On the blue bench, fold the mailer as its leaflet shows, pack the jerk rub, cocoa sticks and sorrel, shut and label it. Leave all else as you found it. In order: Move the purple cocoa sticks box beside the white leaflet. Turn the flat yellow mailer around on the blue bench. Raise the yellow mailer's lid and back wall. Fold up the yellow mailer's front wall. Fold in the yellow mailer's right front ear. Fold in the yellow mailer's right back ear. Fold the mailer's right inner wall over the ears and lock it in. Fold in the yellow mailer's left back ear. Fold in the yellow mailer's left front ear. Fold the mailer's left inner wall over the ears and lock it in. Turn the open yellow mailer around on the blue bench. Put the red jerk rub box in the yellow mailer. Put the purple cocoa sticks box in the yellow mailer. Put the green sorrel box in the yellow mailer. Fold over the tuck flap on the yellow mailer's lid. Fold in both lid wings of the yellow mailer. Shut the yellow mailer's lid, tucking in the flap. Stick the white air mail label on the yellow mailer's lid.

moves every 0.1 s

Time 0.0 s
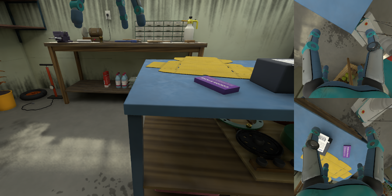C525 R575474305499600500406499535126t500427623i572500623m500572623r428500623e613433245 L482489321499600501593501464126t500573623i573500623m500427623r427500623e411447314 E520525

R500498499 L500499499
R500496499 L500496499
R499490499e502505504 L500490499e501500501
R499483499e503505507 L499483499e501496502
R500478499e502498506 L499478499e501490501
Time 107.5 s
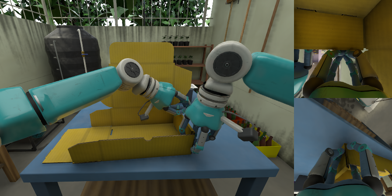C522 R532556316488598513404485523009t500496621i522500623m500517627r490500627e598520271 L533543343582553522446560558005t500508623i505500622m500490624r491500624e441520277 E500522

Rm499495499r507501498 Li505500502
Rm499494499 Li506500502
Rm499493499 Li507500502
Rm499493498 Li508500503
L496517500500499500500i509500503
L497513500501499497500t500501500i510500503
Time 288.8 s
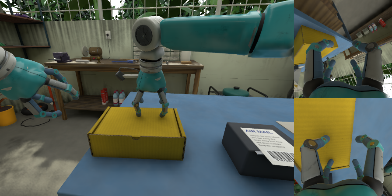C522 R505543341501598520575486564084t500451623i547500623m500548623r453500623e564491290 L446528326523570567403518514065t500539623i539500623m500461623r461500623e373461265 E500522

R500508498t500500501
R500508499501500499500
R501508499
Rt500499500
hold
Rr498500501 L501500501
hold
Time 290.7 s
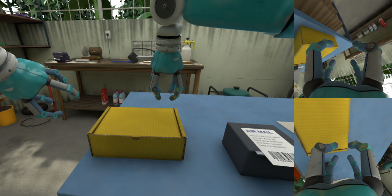C522 R517529338502598521575485564037t500475623i525500624m500525623r474500623e579485291 L447528326523570567403518514065t500539623i539500623m500461623r461500623e373461265 E500522

R543476488t500508497i488500495m500488495r511500496
R542477489t500501500i498500500m500499500r501500500
R530484492m500501500r501500500
R513492496t500497502m500504502
Rt500499501r499500501
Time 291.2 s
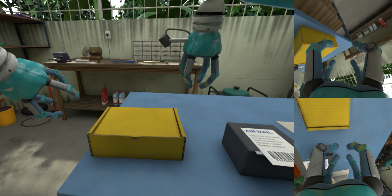C522 R534520334502598521575485565032t500477623i522500623m500522623r478500623e595483288 L447528326523570567403518514065t500539623i539500623m500461623r461500623e373462266 E500522

hold
hold
hold
B498500500
B488500500
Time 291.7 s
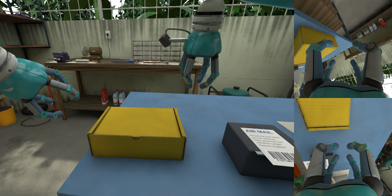C522 R534520334502598521575485565033t500477623i522500623m500523623r477500623e595483288 L447529326523570567403518514065t500539623i539500623m500461623r461500623e373461265 E500522

B473500500
L500496495500500500500 B460501495
B451501493
B448501494
B452501495
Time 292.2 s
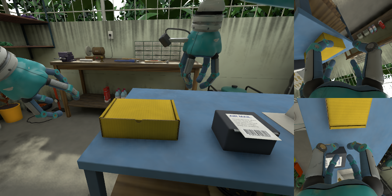C522 R534520334502598521575485565033t500477623i522500623m500523623r477500623e595483288 L447528326523571567403518514065t500539623i539500623m500461623r461500623e373461266 E500522

B463502495
L500500501 B477502495
hold
hold
hold
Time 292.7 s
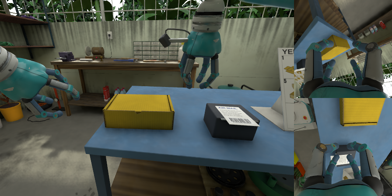C522 R534520334502598521575485565033t500477623i522500623m500523623r477500623e595483288 L447529326523571567403518514065t500539623i539500623m500461623r461500623e373461265 E500522

hold
hold
hold
hold
hold
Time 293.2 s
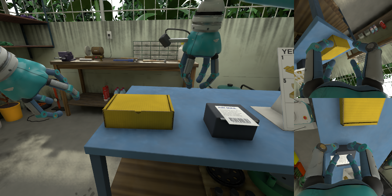C522 R534520334502598521575485565033t500477623i522500623m500523623r477500623e595483288 L447529326523571567403518514065t500539623i539500623m500461623r461500623e373461265 E500522

hold
hold
R516508491513501499500t500493500i508500500m500507500r493500500 B500500500
R533517482526502497500t500492500i509500500m500508500r492500500
R542519474532503497500
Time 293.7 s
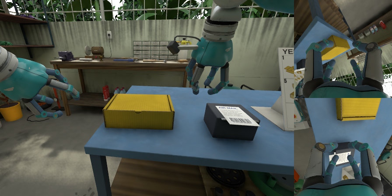C522 R541524331505592539575471559042t500472624i527500623m500527623r473500623e605486283 L447529326523571567403518514065t500539623i539500623m500461623r461500623e373461265 E500522

R541516471533503497500
R539512468532502497500m500502500r498500500
R538508466532502497500
R533508469530502497500
R524512476527501498500e520520468
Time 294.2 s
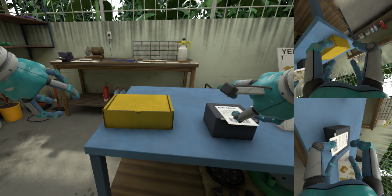C522 R561530317511559580575443532049t500469623i531500623m500531623r469500623e628497263 L447528326523571567403518514065t500539623i539500623m500461623r461500623e373461266 E500522

R513520486522500498500
R504525494518500497500
R500518498511500498500
R499506500505500499500
hold
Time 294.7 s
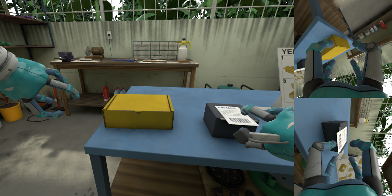C522 R566540312513531594573433512049t500469623i531500623m500531623r469500623e629507255 L447528326523571567403518514065t500539623i539500623m500461623r461500623e373461266 E500522

R500499500
Rt500503500i497500500m500497500r503500500
R500505503505501500500t500506500i494500500m500495500r505500500
R500512508510501499500m500495500r505500500
R501515510511501498500t500506500i494500500m500495500r505500500e491514500
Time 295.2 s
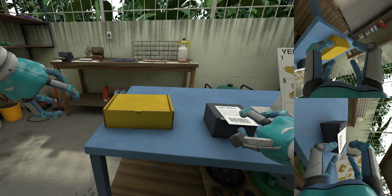C522 R566542314515524596573432506040t500474623i527500623m500528623r472500623e627510254 L447528326523571567403518514065t500539623i539500623m500461623r461500623e373461266 E500522

R501512511510501498500t500506500i494500500m500495500r505500500e491510502
R502507514507501499500t500506500i494500500m500495500r505500500e493505503
R503502515t500506500i494500500m500495500r505500500e497500504
R502499511t500506500i494500500m500495500r505500500
Rt500506500i494500500m500495500r505500500
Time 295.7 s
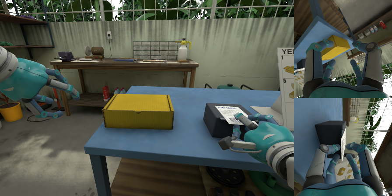C522 R567546321516514598571430498025t500483624i519500624m500521623r479500623e625512256 L447528326523571567403518514065t500539623i539500623m500461623r461500623e373461266 E500522

Rt500506500i494500500m500494500r506500500
Rt500506500i494500500m500494500r506500500
Rt500506500i494500500m500494500r506500500
Rt500506500i494500500m500494500r506500500
Rt500506499i493500499m500494499r506500499
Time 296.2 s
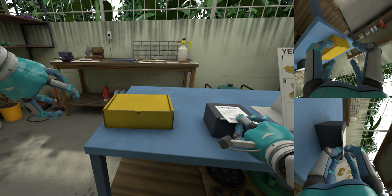C522 R567546321516514598572430498008t500492624i511500624m500513624r487500624e625512256 L447528326523571567403518514065t500539623i539500623m500461623r461500623e373461266 E500522

Rt500506499i493500499m500494499r506500499
Ri498500499m500494500r506500500
Rt500502499m500499500r505500500
Rm500500499r506500499
Rt500506497i492500497m500493497r506500497
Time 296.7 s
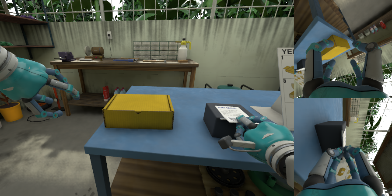C522 R567546321516514598571430498004t500493624i510500624m500510624r492500624e625512256 L447528326523571567403518514065t500539623i539500623m500461623r461500623e373461266 E500522

Rt500510495i487500493m500488494r511500493
Rt500512494i485500492m500486493r513500492
R500498499r513500492 Lt500498500i498500500m500503500r502500500
R500496495i486500492r513500492 Lt500490500i489500500m500511500r511500500
R499493491m500487493 Lt500488500i488500500m500512500r512500500
R498492486i487500493m500488494 Lt500488500i488500500m500513500r512500500
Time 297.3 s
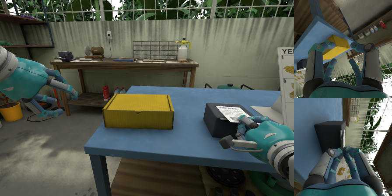C522 R567545320516514598572430498000t500494624i507500623m500507623r493500623e625512255 L447528326523571567403518514050t500531623i531500623m500468623r469500623e373461266 E500522

R498490485 Lt500498500i496500499m500505499r504500499
R497488485 Lt500489496i483500494m500518493r517500494
R497484484m500489493e503505490 Lt500497500i496500500m500503500r504500500
R498481483e504505489 Lt500489497i486500495m500515495r514500495
R498480483e504505490 Lt500503502i504500503m500495503r496500503
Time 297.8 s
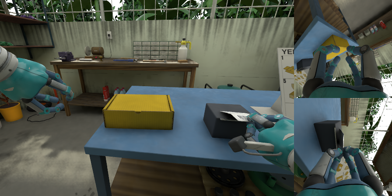C522 R565538312516514598571430498000t500494624i507500624m500507623r493500623e627514251 L447529326523571567403518514026t500521622i519500621m500482621r481500621e373461266 E500522

R496474486e502505492 Lt500502501
R495468491 Lt500504502
R484474502
R470486516500499500500 L501499501
R461496525500498500500e465512528 L510498514498502498500
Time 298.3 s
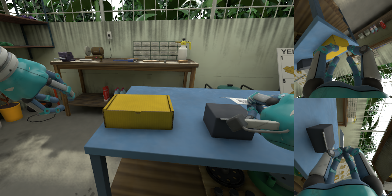C522 R558527311515514598571430499000t500494624i507500624m500507623r493500623e622517255 L447529326523571567403518514032t500523623i522500623m500477623r478500623e373461266 E500522

R458499527e462509529 L522496531495505495500
R458501527500498500500e461508526 L529495541493507494500
R458501527500498500500e462506523 L531494542493507493500
R458500527500498500500e462504521 L531494541493507493500
R458499527500497500500e462501519 L530494541493507493500
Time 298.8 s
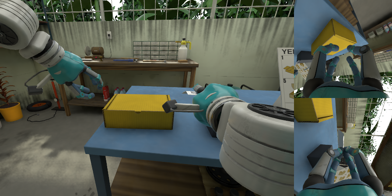C522 R535527326512514598571430501000t500494624i507500624m500507623r493500623e601521268 L462526346538574555407531522032t500523623i522500623m500477623r478500623e388458278 E500522

R458500526t500512493m500490494r512500493e462499516 L530494542493507493500e534511523
R458500526500498500500e460498515 L531493542493507493500e532529521
R459500525500498500500e462496513 L529495539493507493500
R462500524500498500500e464495511 L528495538494507494500
R462499524500497500500t500513492i485500491m500487493r514500491e463493509 L521495528496505495500
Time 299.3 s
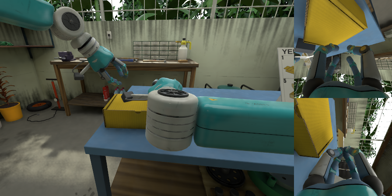C522 R513528341509514599571430503000t500494624i507500624m500507623r493500623e580519276 L478524368553575540415545528032t500523623i522500623m500477623r478500623e408470290 E500522

R460500525i487500492m500489494r513500492e461492507 L509497512
R467498519500498500500i485500492m500487493r514500491e468493505 L500497502
R484498508t500514491i484500491m500486492r516500490e485496502
R498499501t500513492i486500492m500487493r514500491
Rt500512493i488499493m500490495r512500493
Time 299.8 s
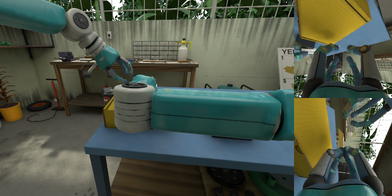C522 R500528349507514599571430505000t500495624i507500624m500507623r493500623e567517278 L481523372555574538417547529032t500523623i522500623m500477623r478500623e412473291 E500522

hold
hold
hold
L500498498
L499497498
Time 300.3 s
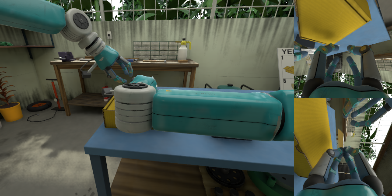C522 R500528349506514599571430505000t500495624i507500624m500507623r493500623e567517278 L481523371555574538417547529032t500523623i522500623m500477623r478500623e412473291 E500522

hold
hold
hold
R499506501 L509503499
R498515504 L519507499
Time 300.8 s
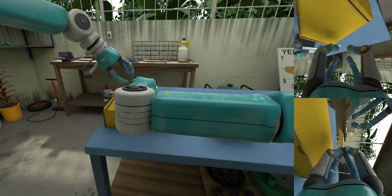C522 R500531349506514599571430506000t500495624i507500624m500507623r493500623e567517278 L483524371555574538417547529032t500523623i522500623m500477623r478500623e413473291 E500522

R499519505 L524509500
R499517504499499500500 L523508500
R499513501494499501500 L522508499
R499509498488500501500 L522508499500499500500
R500507497484500501500e501496503 L523508500
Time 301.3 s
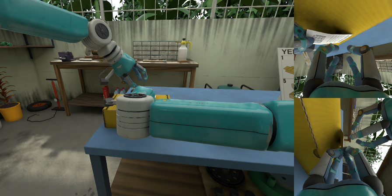C522 R499539350506526596572432514000t500495624i507500624m500507623r493500623e565519276 L496530372555574538417547528032t500523623i522500623m500477623r478500623e424477293 E500522

R500507497484500501500 L521509500
R500503498491500500500 L516511500
R500500499497500500500 L511514499
L506516499
L502517499
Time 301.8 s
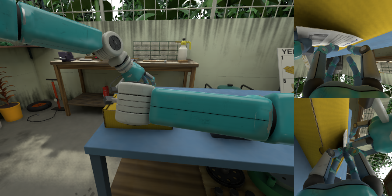C522 R499541350505537593572435522000t500495624i507500624m500507623r493500623e565518277 L502538372555574538416547528032t500523623i522500623m500477623r478500623e433482293 E500522

L500513499
L499509499
L499505499
Rt500514492i487500493m501489494r513500492 Lt500502501
Rt500515490i485500491m501487492r515500490
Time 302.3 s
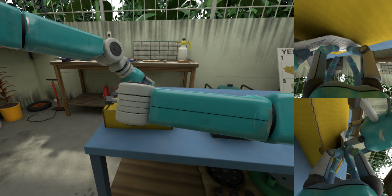C522 R499541350505537593572435522000t500494624i507500624m500507623r493500623e565518277 L502541372555574538416547528030t500520622i521500623m500477623r478500623e434485292 E500522

Rt500516489i484500490m501485491r516500489 Lt500503502i503500501
Rt500512493i487500493m501489494r513500493 Lt500504502
Rt500504498i496500498m500496498r504500498 Li504500501
Rt500499500i501500500m500501500r499500500 Lt500505502
Rt500498500i502500500m500502500r498500500 Lt500506502
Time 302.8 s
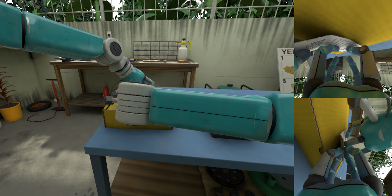C522 R499541350505537593572435522002t500494624i509500624m500509624r493500623e565518277 L502541372555574538416547528030t500520622i521500623m500477623r478500623e434485292 E500522

Rt500496500i503500500m500503500r496500500 Li505500501
R500498498t500495500i504500500m500504500r495500500 Lt500507502
Rt500486499i511500499m500512499r487500500
Rt500479499i514500499m500514499r481500500 Lt500508502i506500501
Rt500477499i511500499m500511500r479500501
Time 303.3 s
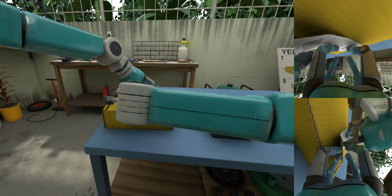C522 R499541350505537593572435522018t500488619i519500623m500520623r489500618e565518277 L502541372555574538416547528031t500521622i523500623m500477623r478500623e434485292 E500522

Rt500476501i507500500r477500503 Lt500508503
Rt500477503r475500505
Rt500492503r479500504 Li502500501
R501500500t500499501i495500498m500495498r495500500 Lt500508503
Rt500515497i478500489m500478489r521500492 Li501500501
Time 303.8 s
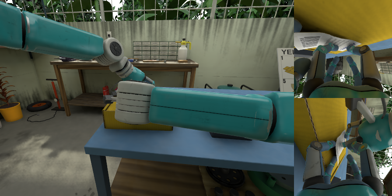C522 R499540350505537593572435522040t500468622i521500622m500521622r470500622e565518278 L502541372555574539417547528031t500521623i524500623m500477623r478500623e434485292 E500522

Rt500525490i465500477m500465477r537500480 Lt500509503
Rt500527486i467500474m500466473r541500473
Rt500516491i479500484m500480484r530500479 Lt500510503i501500501
Rt500506498i481500489m500482489r524500485
R498496499t500500502i488500495m500489496r516500492 Lt500510503i501500501
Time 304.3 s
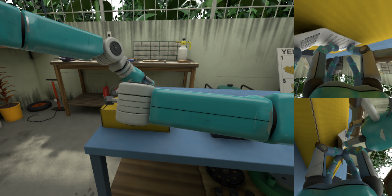C522 R499541350506538593572435522002t500490615i506500616m500505615r487500618e565518277 L502540372555574539416547529031t500522623i523500623m500477623r478500623e434485292 E500522

R499496499t500495504i494500499m500494499r510500496 Lt500510503i501500501
R499496500t500491505i498500500m500498501r505500498 Lt500511503
R500496499t500489505i501500501m500501502r501500500
R500495498t500488506i503500502m500503502r499500501
R500496496t500492504i516500504m500516504r490500503
